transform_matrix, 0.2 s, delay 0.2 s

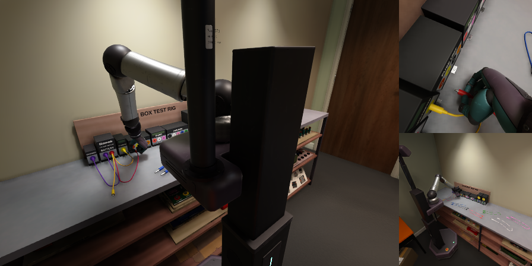R 643 131 29, 33 45 -83, 1 -88 -47, 0, tips 18 36 106, 19 56 108, 7 46 61, -10 44 55, -22 42 50. Base. Camera -328 346 515, 76 -52 -38, -58 -82 -3
matrix: 0.943 0.015 0.331 0.643 -0.143 -0.883 0.448 0.131 0.299 -0.470 -0.831 0.029; gripper: 0.000; thumb: 0.018 0.036 0.106; index: 0.019 0.056 0.108; middle: 0.007 0.046 0.061; ring: -0.010 0.044 0.055; little: -0.022 0.042 0.050
base: 0.000 0.000 0.000

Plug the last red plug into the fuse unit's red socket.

matrix: 0.944 0.007 0.329 0.655 -0.148 -0.884 0.443 0.130 0.294 -0.467 -0.834 0.030; thumb: 0.020 0.049 0.099; index: 0.022 0.043 0.100; ring: -0.011 0.044 0.054
